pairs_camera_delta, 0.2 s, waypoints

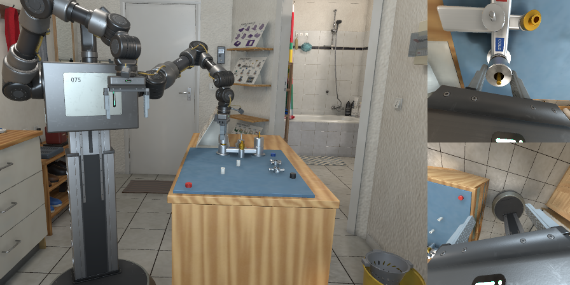R -278 -91 1090, -3 98 21, -90 7 -44, 110. L 48 -30 1709, -3 98 21, -21 20 -96, 49. Base. Camera 1292, 3 -98 -21

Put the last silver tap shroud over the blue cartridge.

R: position x=+0 y=+0 z=+0 | L: position x=-1 y=+6 z=+1 rotation rx=+0.0 ry=+0.0 rz=+0.0 grip=-10 | base forward=+0 left=+0 turn_left=+0.0
